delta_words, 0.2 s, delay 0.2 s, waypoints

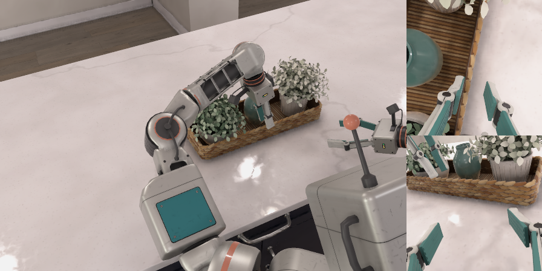R 390 873 961, -79 34 51, 54 0 84, 100. L 166 845 1007, 26 96 12, 42 0 -91, 32. Camera 943, -3 67 74, 100 4 0

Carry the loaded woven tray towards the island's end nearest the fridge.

R right 9 down 11 away 30 tipaway 0 L right 6 down 57 away 15 ccw 1
